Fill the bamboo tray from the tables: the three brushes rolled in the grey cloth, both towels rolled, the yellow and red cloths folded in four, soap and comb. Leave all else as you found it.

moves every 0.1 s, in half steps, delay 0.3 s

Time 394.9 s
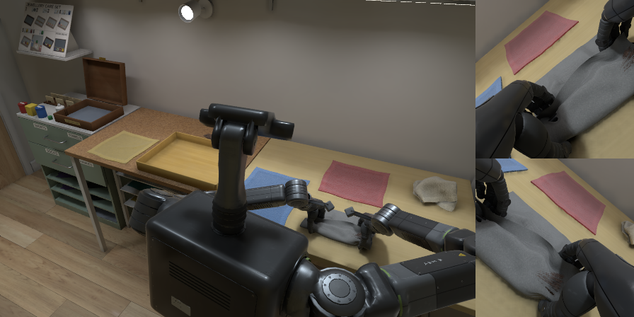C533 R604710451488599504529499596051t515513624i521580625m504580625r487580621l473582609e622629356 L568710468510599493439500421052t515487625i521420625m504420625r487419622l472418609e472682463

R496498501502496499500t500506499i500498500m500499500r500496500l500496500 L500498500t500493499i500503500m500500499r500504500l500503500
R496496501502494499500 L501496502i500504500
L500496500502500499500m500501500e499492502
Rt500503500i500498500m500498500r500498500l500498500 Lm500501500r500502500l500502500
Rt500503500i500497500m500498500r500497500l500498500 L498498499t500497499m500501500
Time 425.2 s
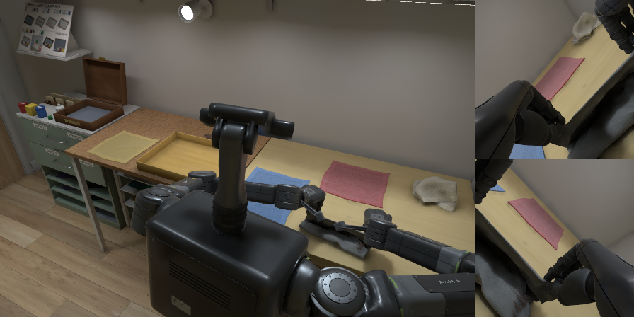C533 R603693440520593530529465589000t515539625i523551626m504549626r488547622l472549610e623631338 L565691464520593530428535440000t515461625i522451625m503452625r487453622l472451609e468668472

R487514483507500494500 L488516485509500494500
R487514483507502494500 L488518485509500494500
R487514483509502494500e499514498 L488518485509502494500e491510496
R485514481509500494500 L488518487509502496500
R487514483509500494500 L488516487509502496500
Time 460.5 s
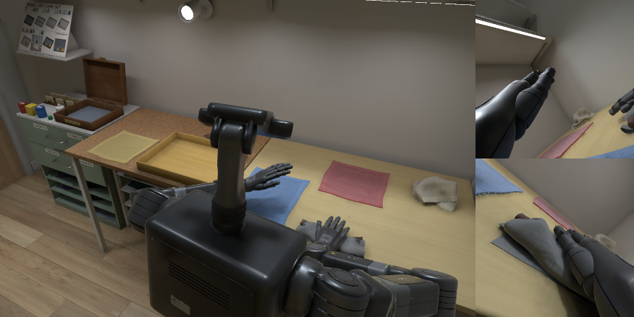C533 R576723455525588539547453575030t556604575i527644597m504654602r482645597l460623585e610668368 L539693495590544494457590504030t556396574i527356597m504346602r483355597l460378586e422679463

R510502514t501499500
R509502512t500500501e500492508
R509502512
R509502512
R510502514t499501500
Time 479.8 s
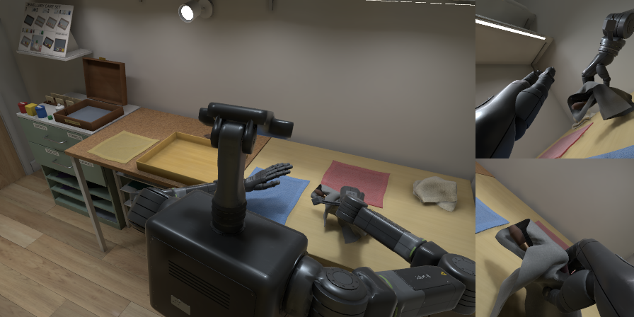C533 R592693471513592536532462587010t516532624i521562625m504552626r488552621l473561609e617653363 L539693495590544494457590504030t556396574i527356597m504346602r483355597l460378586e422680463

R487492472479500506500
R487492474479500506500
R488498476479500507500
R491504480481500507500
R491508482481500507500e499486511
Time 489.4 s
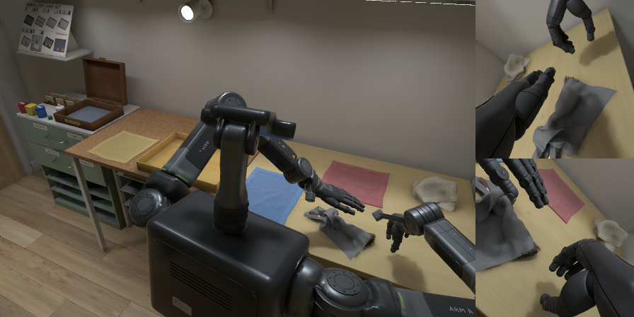C533 R618693430500600500525500597036t515521624i521573626m504572626r488573622l472575609e622640328 L578692459513599500401513499030t556396574i527356597m504346602r483355597l460378586e490595460

hold
Lt506503502i499503503m500503503
Lt521524515i495512512m499532521r500514512l500503503
Lt519554534i491522519m499578519r503557523l503525516
Lt493581546i490529521m501601482r506595498l512567511
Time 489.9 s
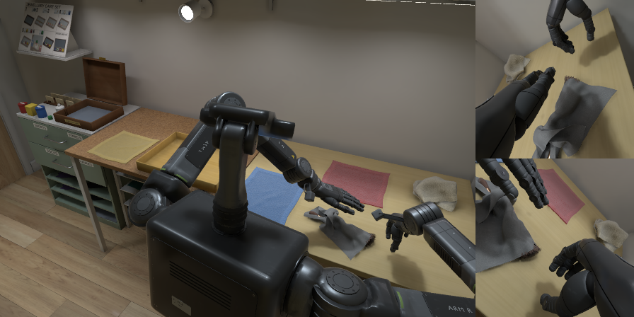C533 R618692430500600500525500597036t515521624i521573626m504572626r488573622l472575609e622640328 L578692459513599500401513499030t556396574i527356597m504346602r483355597l460378586e490595460

Lt448592537i493527516m503577453r507588458l518578479
Lt442569519l514557461
Lt461539503i499509504l509520463
Lt487516497m500501494l504502487
Lt493505498r500500495l502500495
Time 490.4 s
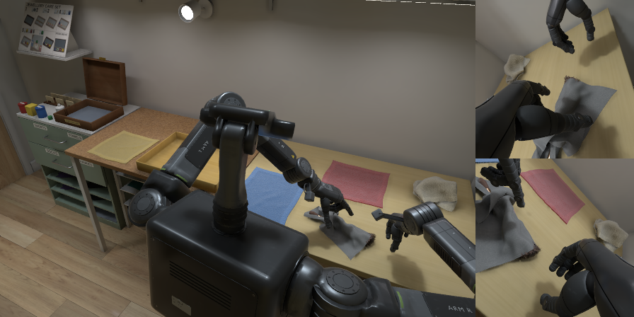C533 R618692430500600500525500597036t515521624i521573626m504572626r488573622l472575609e622640328 L578692459513599500401513499050t546487625i516389621m505454587r489457587l472455587e489595460

Lt494498500i500502500m500500498l501499497
L498498499t495492501i500506502m500500499
L499502498t498487501i500511501
L501504498501502502500t499486500i499515501
L502504499t500488500i500512500
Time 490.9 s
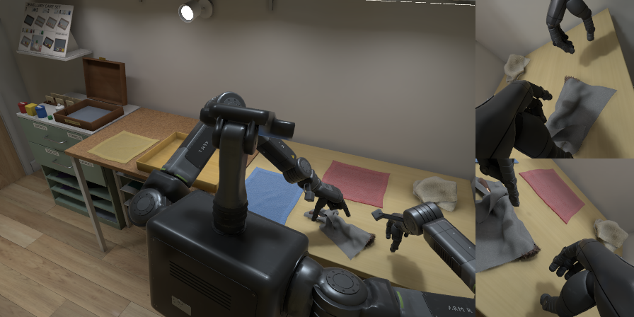C533 R618692430500600500525500597036t515521624i521573626m504572626r488573622l472575609e622640328 L578692459513599500401513499069t516510624i515396624m506456575r490460567l479461560e489595460

L502502499501502502500t500488500i500511500
L501504498499502502500t500487500i500512500
L501504498499502502500t500485500i500512500
L502504499501502502500i500512500
L502504499501502502500t500495500i500507500
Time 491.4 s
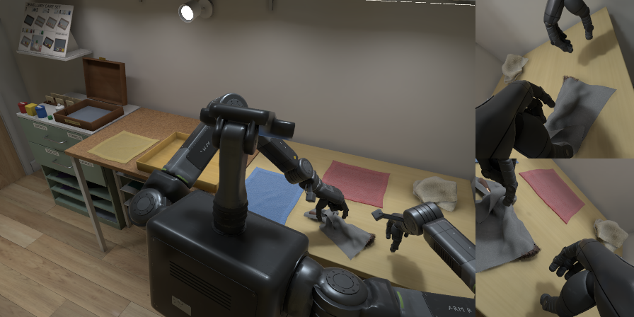C533 R618692430500600500525500597036t515521624i521573626m504572626r488573622l472575609e622640328 L579693459512599500401512500040t515491624i515414625m506456574r490460566l479461560e491596459

L501504498501502504500i500506499m500500499r500499499
L501502498t500501500i500503500m501500500r500499500
L502502499501502502500t500497500i500503500m500500501
L502504499501504502500t500495499i500505499m500500499r500500499l500500499
L499504498t500499500i499500500m499500500r500501500l500501500e505510503
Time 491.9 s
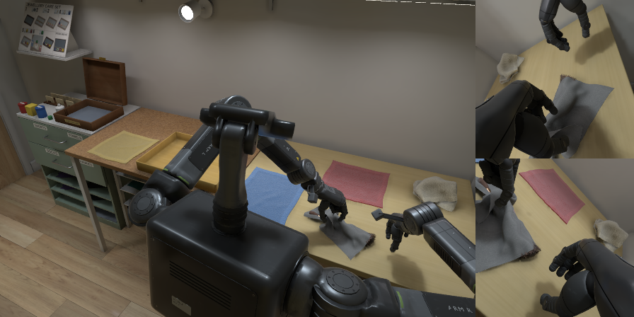C533 R618692430500600500525500597036t515521624i521573626m504572626r488573622l472575609e622640328 L580695459509600500400509502022t515479624i515428625m506456574r490460566l479461560e494596458

L501502498501502502500t500498500i500502500
L502502499499502502500t500493499i501507499m500500499r500500499l500500499
L502504499t500501500i500499500m500500501r500499500l500499500
L501504498501502502500t500501500i500499500
L501504498501502502500i499496501r500500501
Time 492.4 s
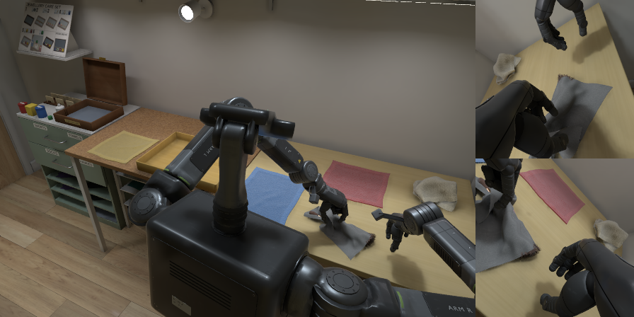C533 R618692430500600500525500597036t515521624i521573626m504572626r488573622l472575609e622640328 L581696459507600500400507504017t515476624i515431625m506457574r490460566l479461560e495597457

L501502498501502502500
L500508500501502502500
L499514498501502502500e509518504
L499518498501502504500e509520504
L500518500
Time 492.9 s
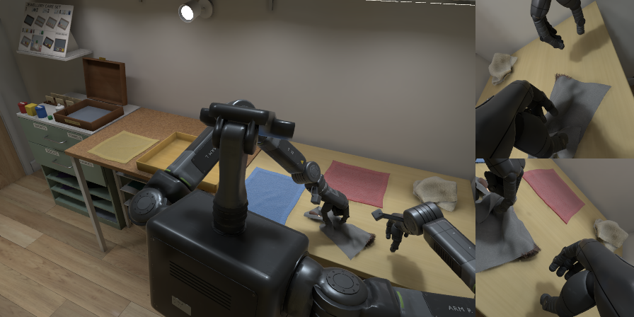C533 R618692430500600500525500597036t515521624i521573626m504572626r488573622l472575609e622640328 L582698458505600500400505506017t515476624i515431626m506457574r490460566l478460559e497599456

L500520500499502502500
L498518501499502502500
L498518501501502502500
L498518499501502504500
L499520498
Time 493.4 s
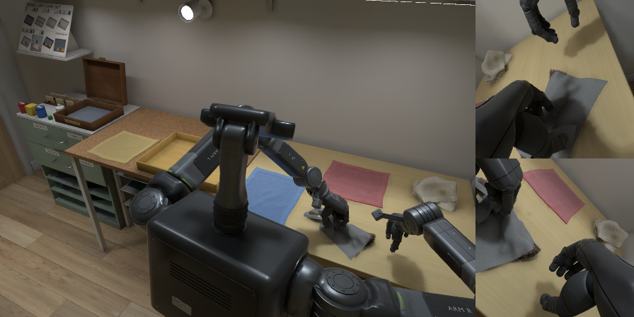C533 R618692430500600500525500597036t515521624i521573626m504572626r488573622l472575609e623640328 L582703458503600499400503508017t515476624i515431626m506457574r490460566l478460559e499603457

L500518500501502502500
L500514500e505518503
Le503512503
L498498499500500500500
hold
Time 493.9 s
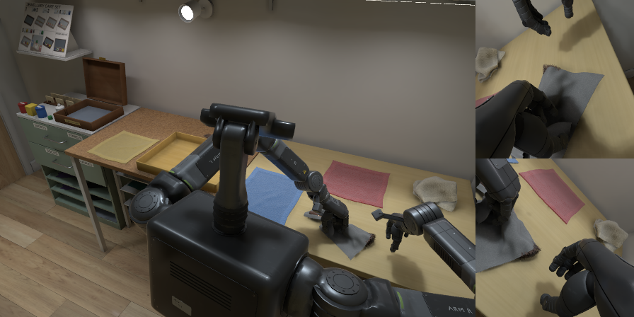C533 R618692430500600500525500597036t515521624i521573626m504572626r488573622l472575609e623640328 L582708458500600500400500509017t515476624i515431626m506457574r490460566l478460559e501607457

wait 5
Lt500497500i500504500
Lt500496500i500505500
Lt500496500i500506500
Lt500496500i500506500
Lt500497500i501506500
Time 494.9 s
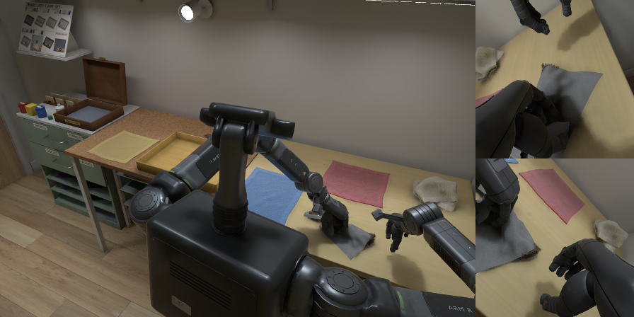C533 R618692430500600500525500597036t515521624i521573626m504572626r488573622l472575609e622640328 L582708458500600500400500509015t515474624i515432626m506457574r490460566l478460559e501608458

Lt500497500i501506500
Lt500497500i501506500
Lt499496500i500506500
Li500506500
Lt500496500i501506499
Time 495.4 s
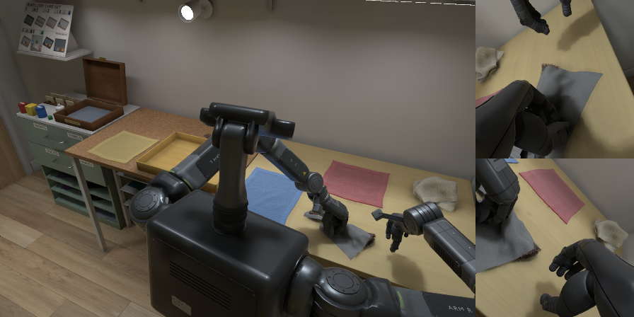C533 R618692430500600500525500597036t515521624i521573626m504572626r488573622l472575609e622640328 L582708458500600500400500509006t515469624i516441626m506457574r490460566l478460559e501608458

Lt500496500i501505499
Lt500496500i501506498
Lt500496500
Lt500495500
Lt500494500
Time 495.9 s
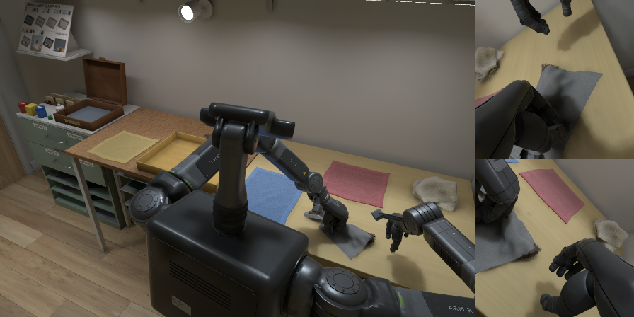C533 R618692430500600500525500597036t515521624i521573626m504572626r488573622l472575609e622640328 L582708458500600500400500509000t515464624i517449625m506457574r490460566l478460559e501608458

Lt500494499
Lt500492499
Lt501495499i500501500
Lt501489496i501507497m500500498r500500499l501500499
Lt502483493i503515494m500500497r500500497l501500497
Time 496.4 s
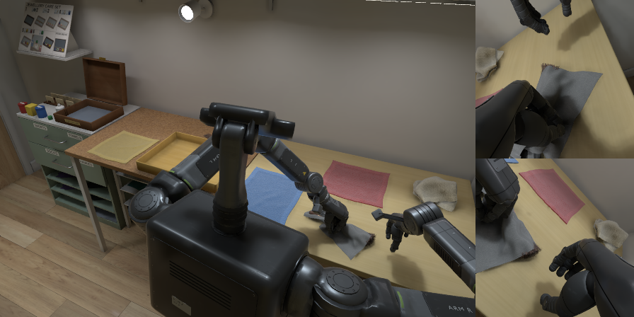C533 R618692430500600500525500597036t515521624i521573626m504572626r488573622l472575609e622640328 L582708458500600500400500509000t514461625i517449625m506457575r490460566l478460559e501608458

Lt502480492i503519492
Lm500500497r500500497
Lm500500497r500500497l500500498
Lm500500497l500500498
Lm500500497r500500497l500500498
Lm500500497r500500497l501499498
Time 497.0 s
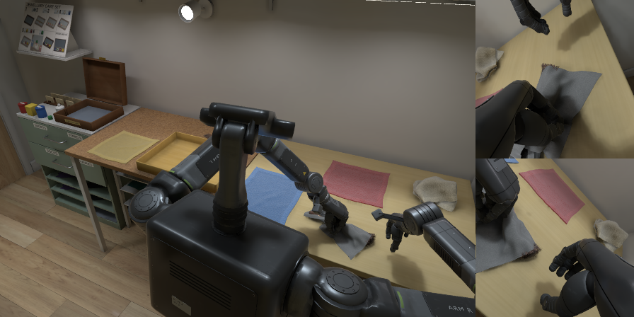C533 R618692430500600500525500597036t515521624i521573626m504572626r488573622l472575609e622640328 L582708458500600500400500509000t515458624i520450626m506456571r490460563l479460557e501608458

Lm501500497l500499498
Lm501500497r500499497l500499498
Lm500500497l500500498
Ll500499498
L496494501499500498500m500499498r499499499
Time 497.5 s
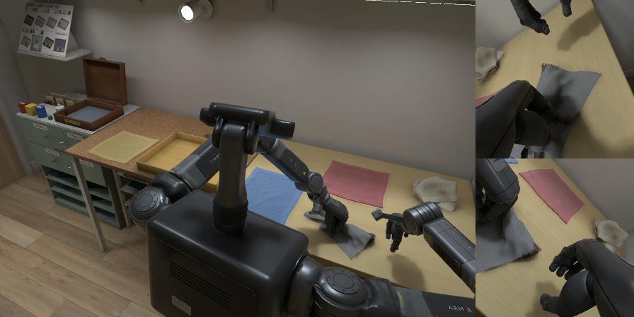C533 R618692430500600500525500597036t515521624i521573626m504572626r488573622l472575609e622640328 L582708458500600500400500510000t515458624i520450626m506456566r490460559l479459553e501608458

L490486503500500494500
L486480504500500492500r499498499
L486476504500500492500
L488476503500500492500
L488476503499500490500
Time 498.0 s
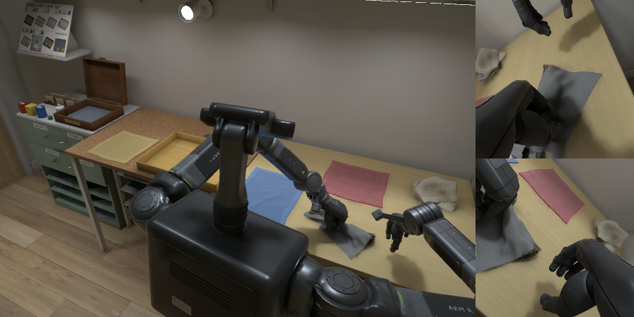C533 R618692430500600500525500597036t515521624i521573626m504572626r488573622l472575609e622640328 L581707459503600500401503510000t515458624i520450626m507455563r490458556l478458551e498607459

L486480504497500490500
L485480504497500490500
L481482507500500492500
L473488509500500492500
L468492512499500490500
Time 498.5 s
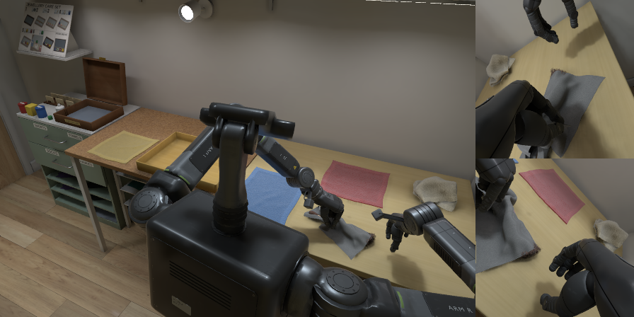C533 R618692430500600500525500597036t515521624i521573626m504572626r488573622l472575609e622640328 L579702460510600499401510509000t515458624i520450625m507455563r490457556l478458551e493605463

L464496513497500490500
L462496514497500490500
L464494513499500490500
L464494513499500490500
L466494513499500490500
